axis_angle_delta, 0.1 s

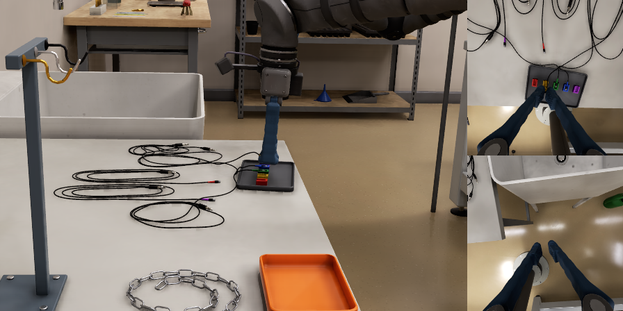R 579 -330 948, 18 0 -98, 1 -100 0, 15. L 677 114 870, 5 -1 -100, -19 -98 0, 3. Camera 876 1293 1231, -11 -95 -29, -99 11 2

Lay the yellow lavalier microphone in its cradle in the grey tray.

right position: 0.0 0.0 0.0
left position: 0.3 -0.1 -0.8; rotation: 0.06 1.00 0.00 1.5; gripper: 0.0
